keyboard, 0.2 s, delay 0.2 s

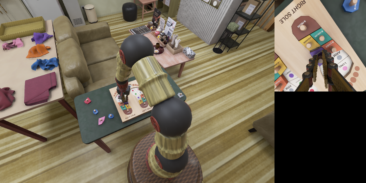R -97 899 526, 0 100 0, -98 0 17, 10. Base. Camera 967, 0 83 56, 100 0 0

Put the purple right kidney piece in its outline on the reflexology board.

> d1 f5 s1 x4
